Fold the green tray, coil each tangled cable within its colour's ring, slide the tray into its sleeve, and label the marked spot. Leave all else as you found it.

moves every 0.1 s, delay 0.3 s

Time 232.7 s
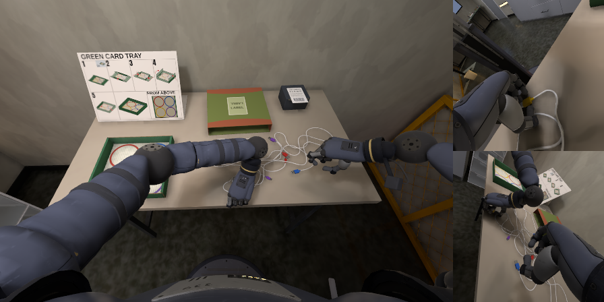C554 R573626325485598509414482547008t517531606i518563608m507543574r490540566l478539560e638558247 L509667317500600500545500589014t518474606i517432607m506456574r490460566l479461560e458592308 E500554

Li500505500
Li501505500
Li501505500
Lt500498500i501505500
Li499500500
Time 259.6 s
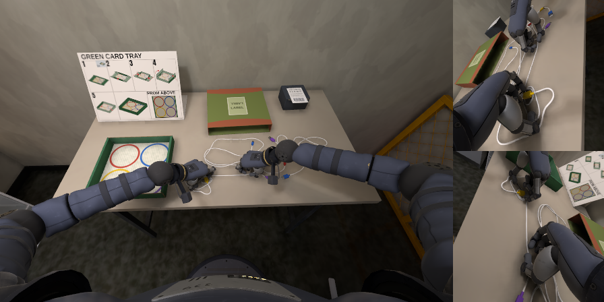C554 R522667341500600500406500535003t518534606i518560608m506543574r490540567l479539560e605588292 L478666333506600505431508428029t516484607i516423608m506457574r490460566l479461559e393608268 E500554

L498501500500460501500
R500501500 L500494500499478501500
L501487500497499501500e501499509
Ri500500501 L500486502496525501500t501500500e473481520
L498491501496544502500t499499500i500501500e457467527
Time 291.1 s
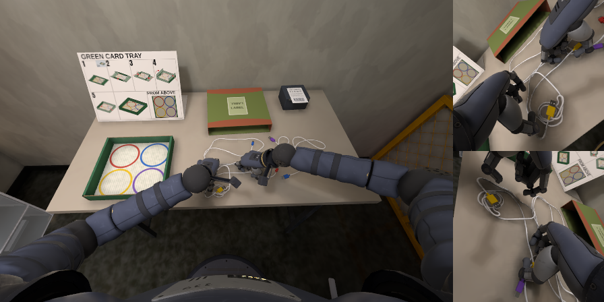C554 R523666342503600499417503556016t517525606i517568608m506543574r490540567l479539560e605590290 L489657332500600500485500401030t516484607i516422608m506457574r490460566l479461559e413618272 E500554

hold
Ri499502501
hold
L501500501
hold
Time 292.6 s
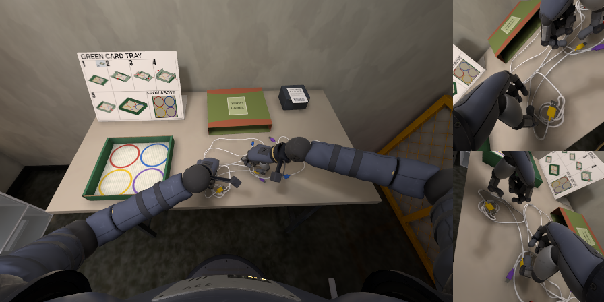C554 R528653340497600502415496553009t517530606i518565608m506543574r490540566l479539559e613584286 L489657332500600500485500401011t517472607i517434608m506457574r490460566l479461559e413618272 E500554

R547472488501495504500t500502500i500498500 Lt501496501r500500501l500500501
R548473488501496504500i500501500m500500501 Lt500499500i500502500m500499500
R549475487501496503500 Lt500497499i501504498m500500497r500500497l500500498
R549478487501496503500i500501500 Lt500500499i500501500m500499500r499500500l501500500
R544482489501497502500t500499500 Lt500500501i500499500m500500501r500500501l500500501
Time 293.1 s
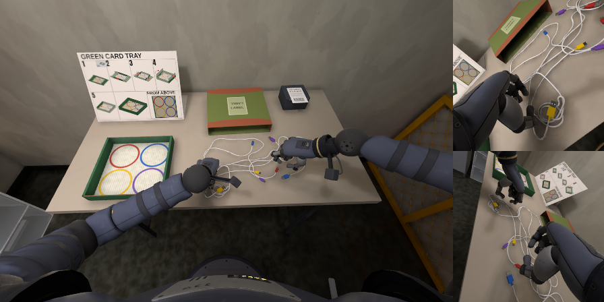C554 R555634333488599506411487544007t518531606i518562608m506543574r490540566l479539560e632567265 L489657332500600500485500401011t517472606i517435608m506457574r490460566l479461560e413618272 E500554

R536486491500498502500 Lt500500501l500500501
R521492495
hold
hold
hold
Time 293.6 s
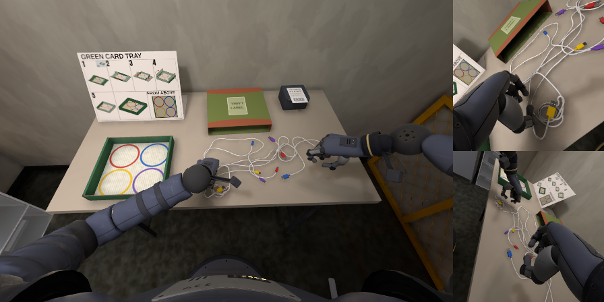C554 R575626328484598507410482540008t517530606i518564608m506543574r490540566l479539560e637558250 L489657332500600500485500401010t517471607i518435607m506457574r490460566l478461560e412618272 E500554

L513500505500498500500t500497500i500503501e513502508
R500500499 L527500511500495500500t500497499i500502500m500500499r500500499e529505515
L538500516500493500500t500498500i500502500m499500500r499500500
L543501518500492500500t500499499i500502499m500500499r500500499
L544502519500490500500t500499500i500501500m500500501r500500501
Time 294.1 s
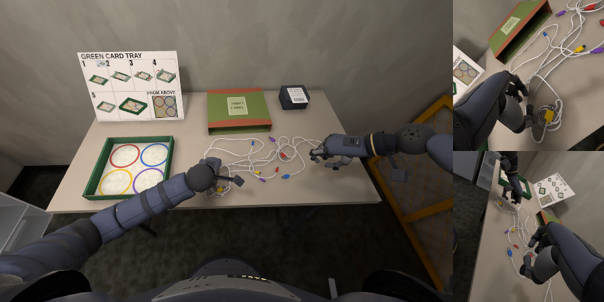C554 R575626328484598507410483540008t517530606i518564608m506543574r490540566l479539560e638558250 L493657334500600500487500401008t517470606i518437608m506457574r490460566l479461560e415619273 E500554

L542505518500490500500i500502499m500499500r500500499
L534513514501492500500i500500501m500500501r500500501
L524521509501494500500t500501500
L512521505e516498501
L504516502500499500500e505499500
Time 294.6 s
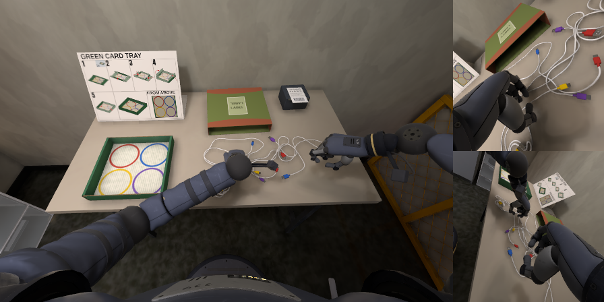C554 R575626328484598507410483540008t517530606i518564608m506543574r490540566l479539560e637558250 L516660343500600500504500400005t517467606i518439607m506456574r490460566l478461560e445620281 E500554

L499509500i500500499e500500499
Le499501499
hold
hold
Lt500496501i500503501
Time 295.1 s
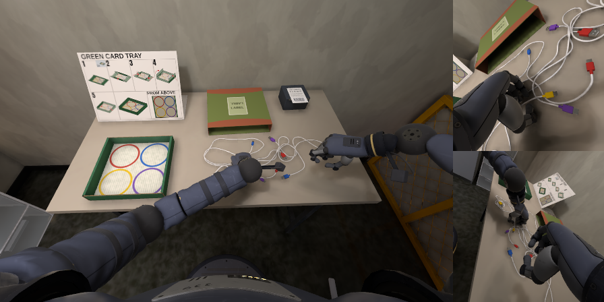C554 R575626328484598507410483540008t517530606i518564608m506543574r490540566l479539560e638558250 L519667345500600500507500400006t517468606i518438607m506457574r490460567l478461560e449620281 E500554

L499502499i500504501
Lt500496500
Li500505500
Li500505500
Lt500499500i500505500
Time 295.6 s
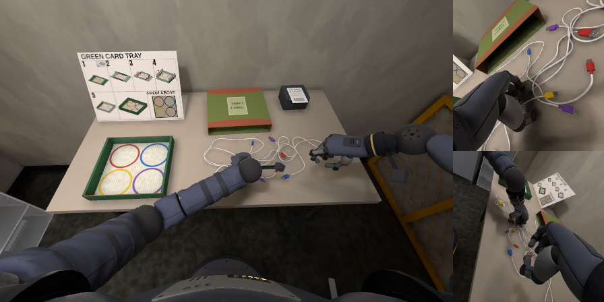C554 R575626328484598507410483540008t517530606i518564608m506543574r490540566l479539560e638558250 L519666345500600501507501400002t517465607i518439608m506457574r490460567l478461560e449620281 E500554

Lt500503500i500505500
Lt500504500i500505500
Li500505500
Li501505499
Li501505499
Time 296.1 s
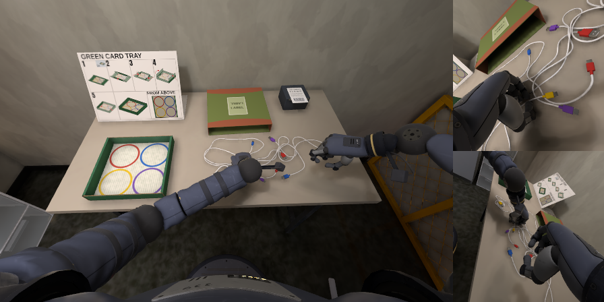C554 R575626328484598507410483540008t517530606i518564608m506543574r490540566l479539560e637558250 L519666345500600501507501400000t517466606i519445608m506457574r490460567l478461560e449620281 E500554

Li501505499
hold
Lt501498500i500501500r500500499
Lt501495499i500502499m500500498r500500497l500500498
Li500503498m500500497l501500497
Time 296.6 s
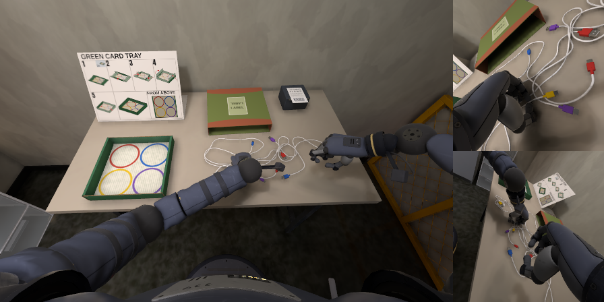C554 R575626328484598507410483540008t517530606i518564608m506543574r490540566l479539560e637558250 L519666345500600500507500400000t517467606i520450607m506457574r490460567l478461560e449620281 E500554

Lt500496498m500500497r500500497
Li501504498m500500497r500500497l501499497
Lm500500497r500500497
Lt501497499m500500497r500500497l500500498
Lm500500497r500500497l500500498
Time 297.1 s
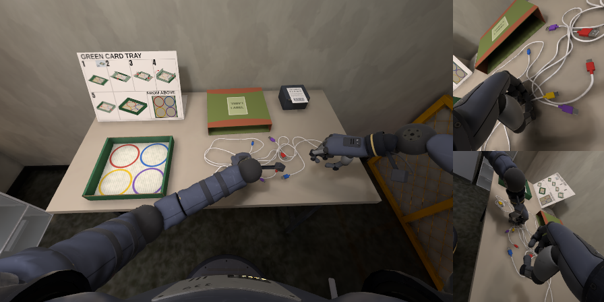C554 R575626328484598507410483540008t517530606i518564608m506543574r490540566l479539560e637558250 L519667345500600500507500400000t518464605i520450607m506457571r490460563l479461556e449620281 E500554

L499502499500500500500m500500497r500499498
Lt500496499m500500497r500499498l500499498
L499499498500501500500m500499498
L499493498499504500500r500499499l500499499
L498489497499512500500i500504498m500499499
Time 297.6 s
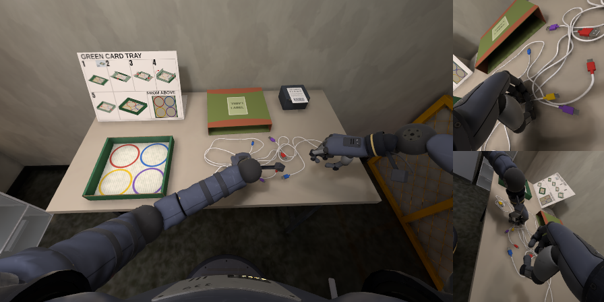C554 R575626328484598507410483540008t517530606i518564608m506543574r490540566l479539560e637558250 L519667345500600501507501400000t518464606i520451607m506457566r490460559l479460553e449620281 E500554

L497489495500527500500r499498499
L495494491500538500500e458492510
L493497488500541500500e456487512
L493498488500540500500e460484513
L495499488500538500500e467482514
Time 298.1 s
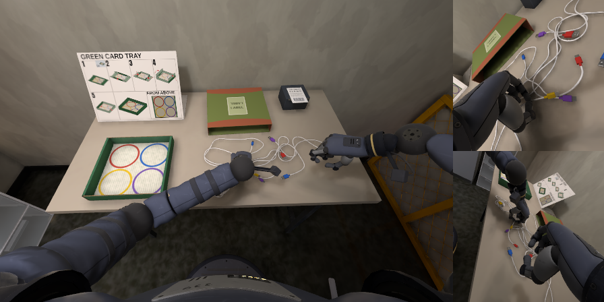C554 R575626328484598507410483540008t517530606i518564608m506543574r490540566l479539560e637558250 L518663342500600500473500404000t517464606i519451607m506455564r490458557l478459552e438618284 E500554

L496499489500535499500
L495499490499532499500
L495500492499528500500
L496500493499523500500
L498500495500517499500
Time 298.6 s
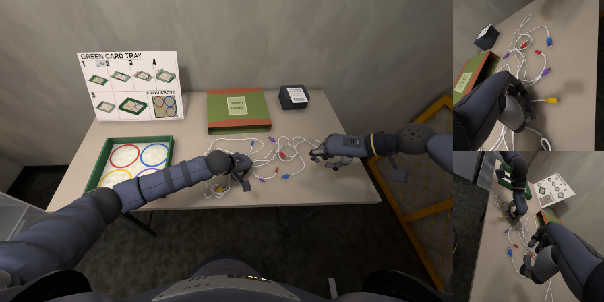C554 R575626328484598507410483540008t517530606i518564608m506543574r490540566l479539560e637558250 L516662337500600501422500437000t517464606i519451607m506455564r490457557l478459552e424611289 E500554

L499500497500509499500
hold
hold
hold
hold
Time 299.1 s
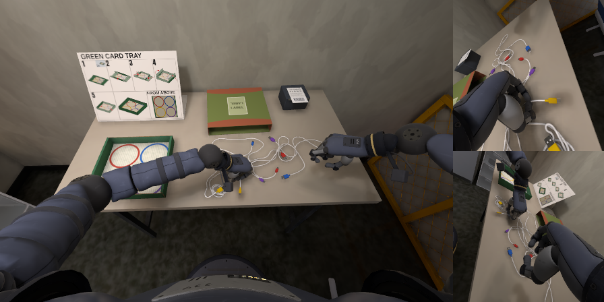C554 R575626328484598507410483540008t517530606i518564608m506543574r490540566l479539560e637558250 L514662334500600501407500464000t517464606i519451607m506455564r490457557l478459552e419604295 E500554

hold
L500500499
hold
L499500499
hold
hold
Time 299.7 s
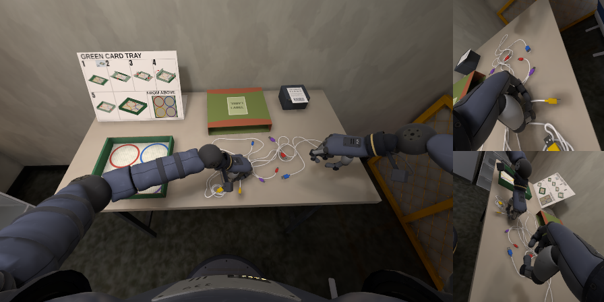C554 R575626328484598507410483540008t517530606i518564608m506543574r490540566l479539560e637558250 L514662334500600500407500464000t517464606i519451607m506455564r490457557l478459552e419604294 E500554

L498499498500508500500
L496499495500517500500
L494499494500522500500
L494499493500525500500
L493499493499527500500
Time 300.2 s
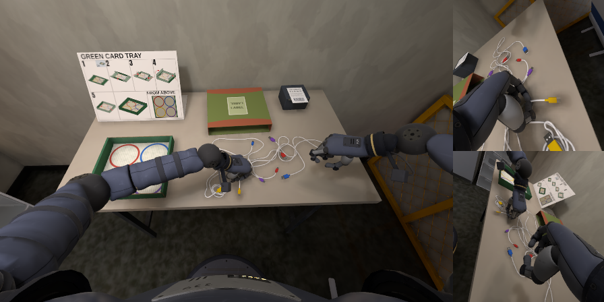C554 R575626328484598507410483540008t517530606i518564608m506543574r490540566l479539560e637558250 L513662333500600501403500475000t517464606i519451607m506455564r490457557l478459552e418602296 E500554

L493498493499528500500
L493498494500530500500
L493499494500532500500
L492499496500535500500
L491499496500538500500
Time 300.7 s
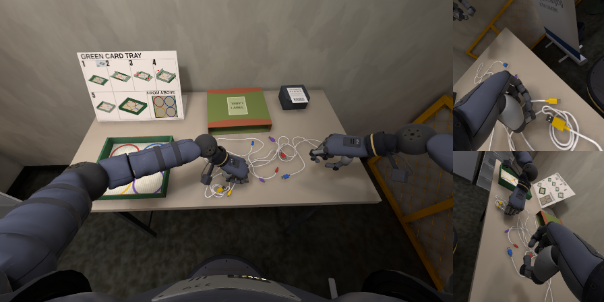C554 R575626328484598507410483540008t517530606i518564608m506543574r490540566l479539560e637558250 L509662329500600500403500524000t518464606i519451607m506455564r490457557l478459552e419598301 E500554

L491500497500541500500
L491500499500542500500e531488515
L490500500500544501500
L490500502500546501500
L490501503500547500500
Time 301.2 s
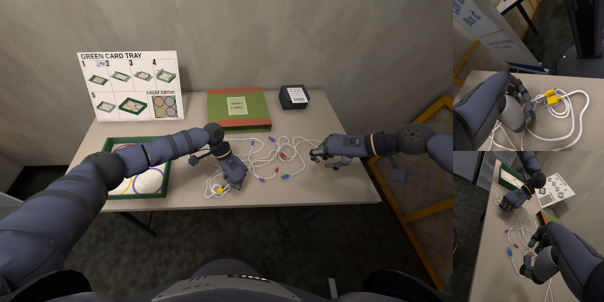C554 R575626328484598507410483540008t517530606i518564608m506543574r490540566l479539560e638558250 L505661327501600500436500576000t517464606i519451607m506455564r490457557l478459552e428595305 E500554

L490500504501547500500
L490501505501549501500e530487505
L490502506500548501500e527487505
L492506508500541501500e522491502
L494509508500531500500
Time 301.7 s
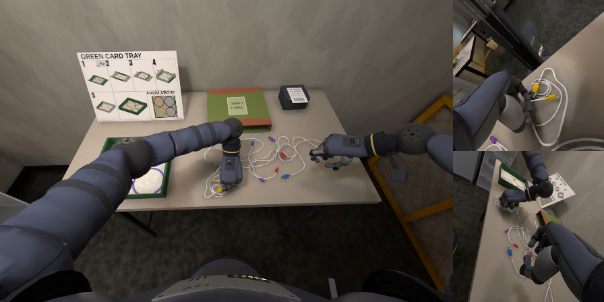C554 R575626328484598507410483540008t517530606i518564608m506543574r490540566l479539560e637558250 L499661329500600500524500597000t518464606i519451607m506455564r490457557l478459552e449588311 E500554

L497506506500518500500
hold
hold
hold
Li501503498m500500501r500500501l500500501
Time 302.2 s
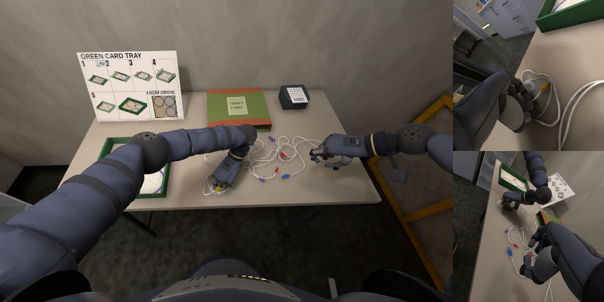C554 R575626328484598507410483540008t517530606i518564608m506543574r490540566l479539560e637558250 L497664332500600500566500575000t518464606i519451607m506455564r490457557l478459552e456585311 E500554

Lt500501499i499495499m500502503r500500502l501501503
Lt500506501i498487500m500503506r500502506l500501503
Lt500507501i498486501m500500507r500501504l501502506
Lt500506501i499489501m500499505
Lt500503500i499495500m500499504r500500502
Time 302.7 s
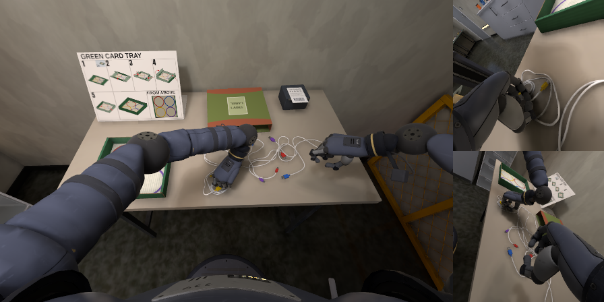C554 R575626328484598507410483540008t517530606i518564608m506543574r490540566l479539560e637558250 L497664332500600500565500576000t517465606i519445607m507457568r490458560l478460554e456585311 E500554

Lr500500502
Lr500500502l500500501
Lr500500502
hold
Lr500501501
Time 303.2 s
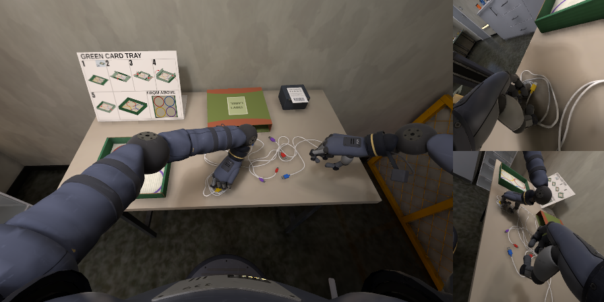C554 R575626328484598507410483540008t517530606i518564608m506543574r490540566l479539560e637558250 L497664332500600500565500576010t517471607i517435608m507457574r490459564l479461559e456585311 E500554

hold
hold
hold
L499488500500495500500t499508500i499492500
L499476500500487500500t498513501i498488500
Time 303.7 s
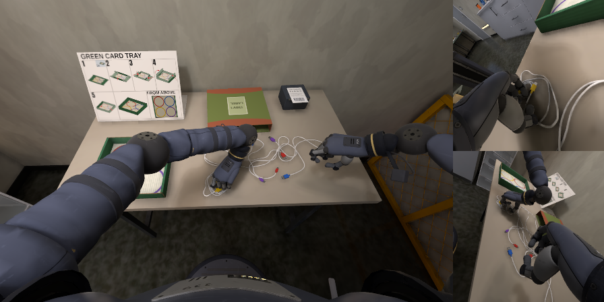C554 R575626328484598507410483540008t517530606i518564608m506543574r490540566l479539560e637558250 L497664332500600500565500576010t517471607i517434608m507457574r490460566l478461560e456585311 E500554

L496476500501470500500
L494483498500454500500t499506500
L490490498500446500500i500498500e454506497
L488494498500444499500e446507493
L487497498500444499500e441509487
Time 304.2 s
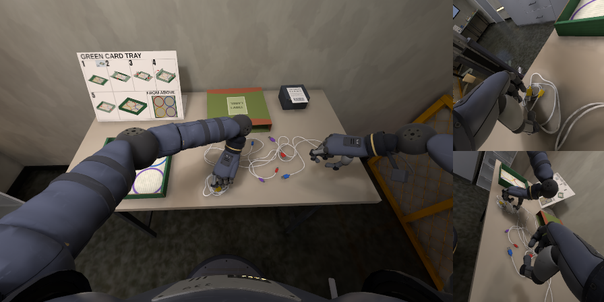C554 R575626328484598507410483540008t517530606i518564608m506543574r490540566l479539560e637558250 L496656332500600501539499592028t516483608i516423608m507457574r490460566l478461560e450584313 E500554

L487498498499445499500e441510481
L489499498500451499500
R500499500501500500500 L491499498500460499500
L495500498500476500500
hold
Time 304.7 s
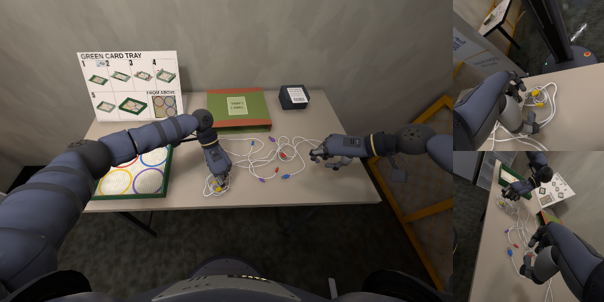C554 R575626328484598507410483540008t517530606i518564608m506543574r490540566l479539560e638558250 L490653331500600500443500582030t516484607i516422608m507457574r490460566l478461560e423588308 E500554

hold
hold
L497502493500516500500t500497500i500504500
L493504485500532500500t501488499i501512500
L491508479500543500500t502488499i502512500
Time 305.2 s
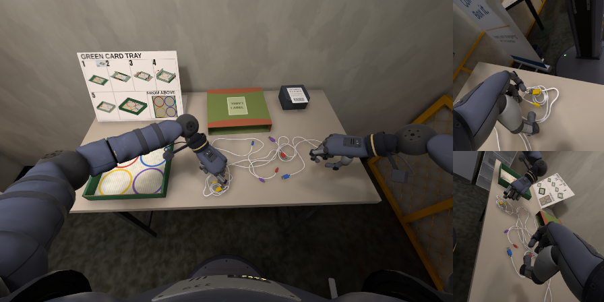C554 R575626328484598507410482540008t517530606i518564608m506543574r490540566l479539560e637558250 L488653331500600500422499562030t516484607i516422608m507457574r490460566l478461560e411590302 E500554

L491512476499548500500t502490500i502512500e522498510
L493518477499543500500t501495500i500505500e521500508
L496520481500532501500i500504500
L498514488500517501500i500501500
L499505495500506500500t500504499i501504499m500500499r500500499l500500499
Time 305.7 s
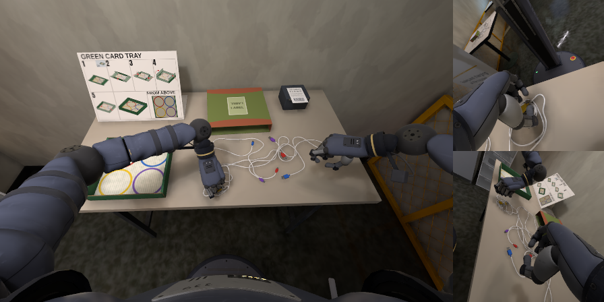C554 R575626328484598507410482540008t517530606i518564608m506543574r490540566l479539560e637558250 L484659320501600500483500598009t517471607i518437608m507457574r490460566l478461560e420590306 E500554

Lt500501500i500501500m499500500r500500501l501500500
R500500500 Lt500499500i500501500r500500501
L500501500i499499500m500500501
L499505500i500501499r500500499
L499510499t500497499i500503499m500500498r500500497l500500498
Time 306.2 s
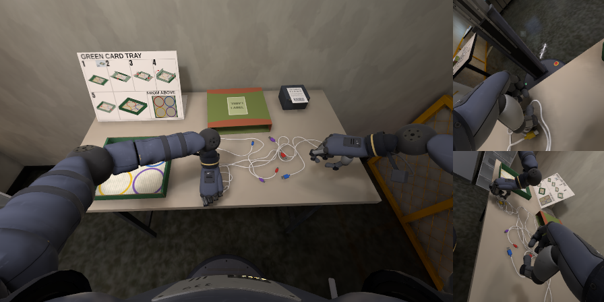C554 R575626328484598507410482540008t517530606i518564608m506543574r490540566l479539560e638558250 L484662317500600500498500600007t517471606i518439608m506457574r490460566l479461560e423591306 E500554

L499511498t500498500i500499500m500499500r501500500l500499500
L499509498r500500501l500500501
L499505499l500500501
Lm500500501
hold
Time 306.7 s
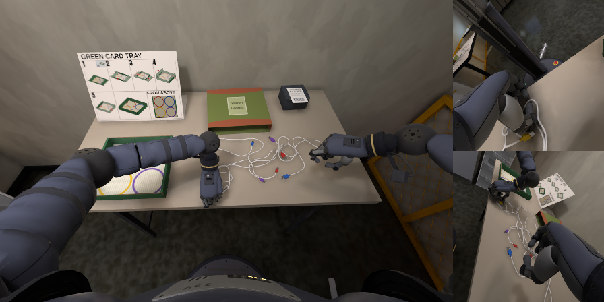C554 R575626328484598507410482540008t517530606i518564608m506543574r490540566l479539560e638558250 L483666317500600500498500600005t517468606i518439607m506456574r490460566l479461559e423593305 E500554

Li500499501
Lt500496500i500503501
Lt500495500i500504501
hold
Li500504500
Li500504500
Lt500499500i500504500
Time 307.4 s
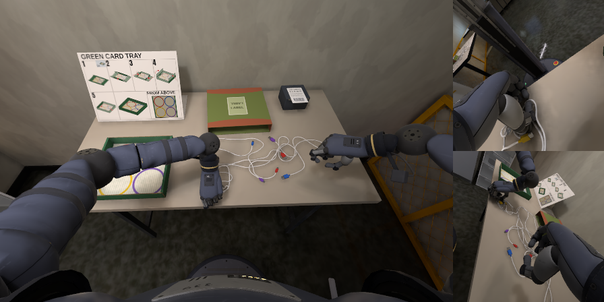C554 R575626328484598507410482540008t517530606i518564608m506543574r490540566l479539560e637558250 L483667317500600500498500600000t518463606i518442607m506456574r490460566l479461560e423593306 E500554

Lt500498500i500504501
Lt500497500i500504501
Lt500496500i500504500
Lt500495500i501504500
Li501505499
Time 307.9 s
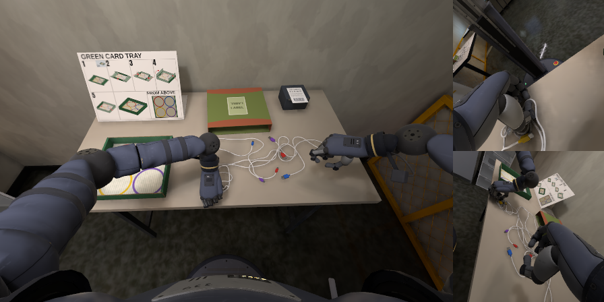C554 R575626328484598507410482540008t517530606i518564608m506543574r490540566l479539560e637558250 L483666317500600500498500600000t517462607i519446608m506456574r490460566l479461560e423593306 E500554

Lt500499499i500501500
Lt500496497i500504498m500500498r500500498l500500499
Lm500500497r500500497l501500497
Lt501495497m500500497
Li501504498m500500497r500500497l501499497
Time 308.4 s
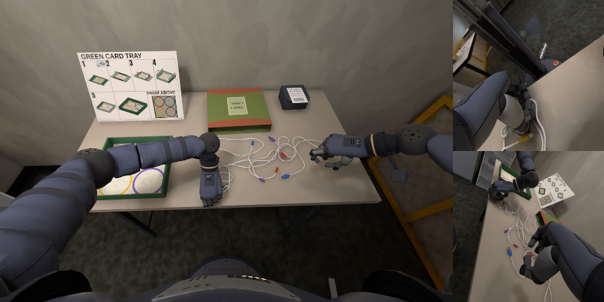C554 R575626328484598507410482540008t517530606i518564608m506543574r490540566l479539560e637558250 L483666317500600500498500600000t517461607i519447608m506456574r490460566l479461559e423593306 E500554

L500502501m500500497r500500497
Lm500500497l500500498
Lm500500497r500500497l500500498
L499501501m500500497l500500498
L500495501m500500497r500499498l500499498
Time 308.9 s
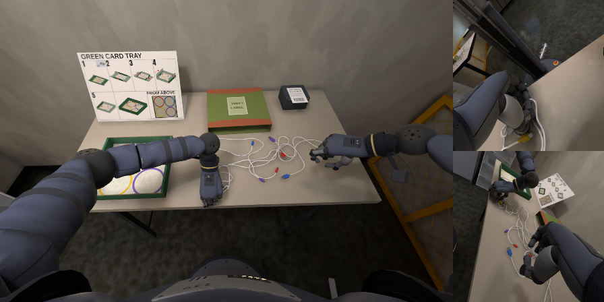C554 R575626328484598507410482540008t517530606i518564608m506543574r490540566l479539560e637558250 L483667317500600500498500600000t518460606i519447607m506456569r490460561l479460555e423593306 E500554

L501489501500497500500
L505485502500485500500m500499498r500499499l500499499
L508486503500472500500r500499499
L511491504500463500500e480501491
L512496505500460500500r499499499e478503489
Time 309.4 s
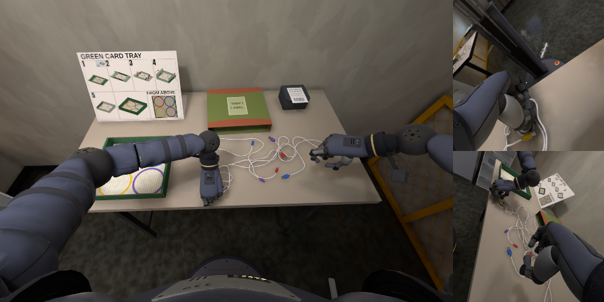C554 R575626328484598507410482540008t517530606i518564608m506543574r490540566l479539560e637558250 L484664317500600500494500600000t518460606i519447607m507456565r490459558l478459553e423592305 E500554

L511499504500463499500e480505488
L508500503500471499500
L505499502500483499500
L502500500500494500500
hold
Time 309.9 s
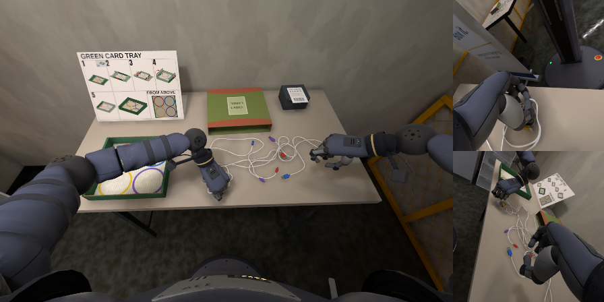C554 R575626328484598507410482540008t517530606i518564608m506543574r490540566l479539560e638558250 L490660319500600500432500573000t518460606i519447607m507455564r490458557l478459552e411593300 E500554

hold
hold
hold
L504499501500487500500
L508498503500474500500
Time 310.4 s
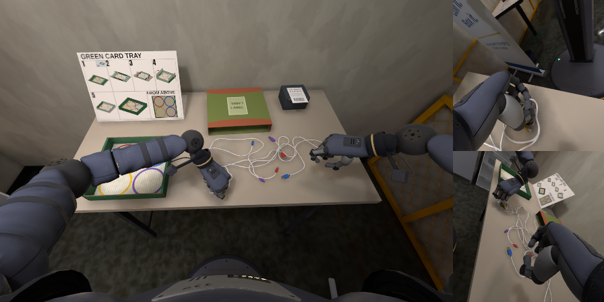C554 R575626328484598507410482540008t517530606i518564608m506543574r490540566l479539560e637558250 L490660319500600500428500569000t518460606i519447607m507455564r489458557l478459552e411594299 E500554

L509498504500466500500
L510499504500463500500
L509499504501464499500
L508499503501467499500
L507499503500470500500
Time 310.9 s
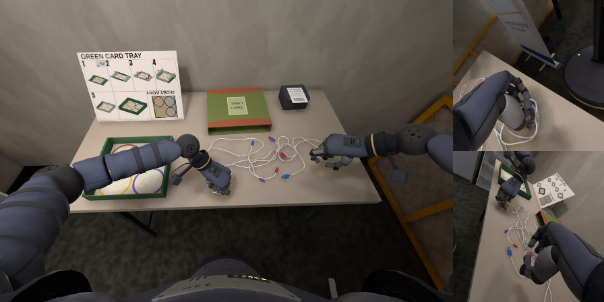C554 R575626328484598507410482540008t517530606i518564608m506543574r490540566l479539560e638558250 L494660321499600500407499537000t518460606i519447607m507455564r489458557l478459552e407595296 E500554

L505499504500471500500
L504500504500470500500
L503500504500469500500
L503500505500467500500
L503500507500464500500
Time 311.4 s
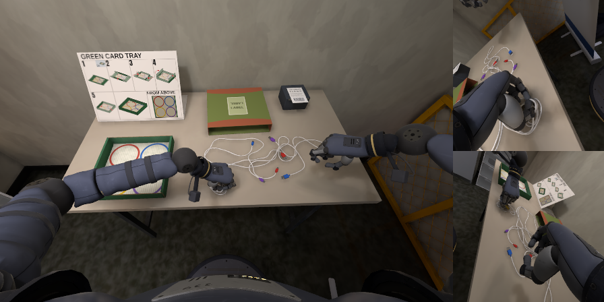C554 R575626328484598507410482540008t517530606i518564608m506543574r490540566l479539560e637558250 L497659323500600500402500480000t518460606i519447607m507455564r489458557l478459552e402599289 E500554

L502501508500459500500
L502501509501455500500
L502502510501450501500e539532480
L502503510500447501500e548529483
L500508507500451500500e549524484
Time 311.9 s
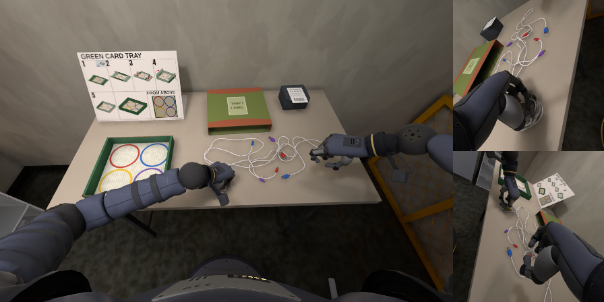C554 R575626328484598507410482540008t517530606i518564608m506543574r490540566l479539560e638558250 L499659327500600500442500418000t518460606i519448607m507455564r489458557l478459552e410614277 E500554

L499512504500459501500e542517486
L499509501500476501500e526509493
L499504500500491501500
hold
L500500499500500501500
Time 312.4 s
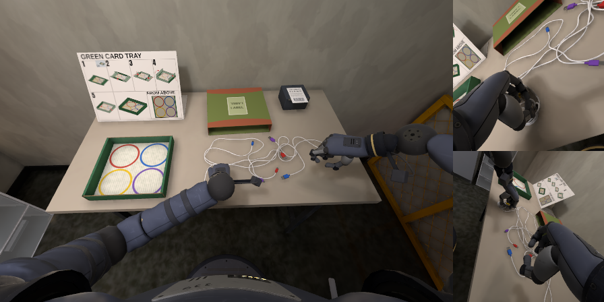C554 R575626328484598507410482540008t517530606i518564608m506543574r490540566l479539560e637558250 L499663330501600500513500401000t518460606i519448607m507455564r489458557l478459552e428624270 E500554

hold
L501500500
hold
hold
hold
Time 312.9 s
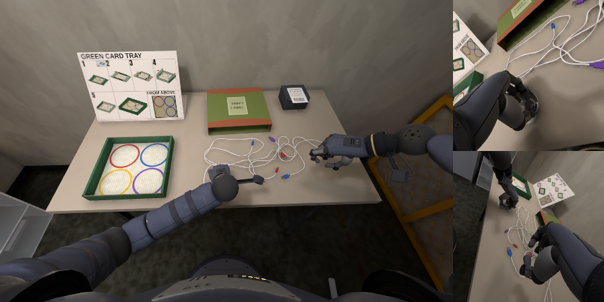C554 R575626328484598507410482540008t517530606i518564608m506543574r490540566l479539560e637558250 L499663330500600500516500401000t518460606i519448607m507455564r489458557l478459552e431625269 E500554

Lt500498498i500501499m500501501r500500501l500500501
Lt500504499i499495500m500501505r501501504l500500502
Lt499510501i498489500m500500506l501502505
Lt500510501i498489501m500500505r500501507l500501503
Li499492501
